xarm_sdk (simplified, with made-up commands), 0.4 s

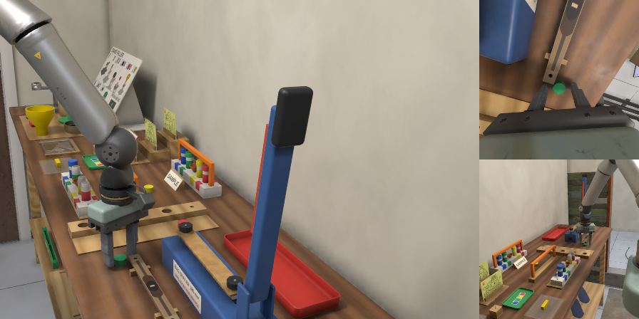R 410 -369 21, 0 0 -100, -91 -42 0, 47. Base. Camera 191 -1245 537, 45 83 -33, 88 -47 5
arm.set_servo_cartesian([410.1, -369.2, 20.8, 179.9, -0.2, -65.0])
arm.set_gripper_position(360)
base.move(0.0, 0.0, 0.0)

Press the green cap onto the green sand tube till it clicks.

arm.set_servo_cartesian([410.5, -369.2, 15.2, 179.9, -0.3, -65.0])
